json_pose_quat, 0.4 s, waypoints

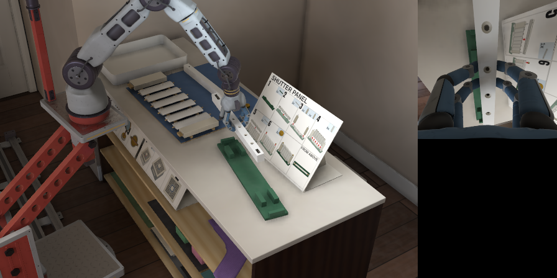R 652 -396 149, 13 -3 -99, 94 -30 14, 21, tips 19 -18 145, 18 19 146, -18 19 146, -18 -18 145. Base. Camera -586 -1760 1404, 51 63 -58, 78 -63 0
{"arm": {"position": [0.652, -0.396, 0.149], "rotation": [0.052, 0.805, 0.590, 0.044], "gripper": 0.021, "thumb": [0.019, -0.018, 0.145], "index": [0.018, 0.019, 0.146], "middle": [-0.018, 0.019, 0.146], "ring": [-0.018, -0.018, 0.145]}, "base": [0.000, 0.000, 0.000]}

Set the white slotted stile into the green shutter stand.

{"arm": {"position": [0.599, -0.534, 0.094], "rotation": [0.061, 0.810, 0.581, 0.047], "gripper": 0.006, "thumb": [0.018, 0.015, 0.125], "index": [0.018, -0.028, 0.114], "middle": [-0.018, -0.028, 0.113], "ring": [-0.018, 0.027, 0.114]}}
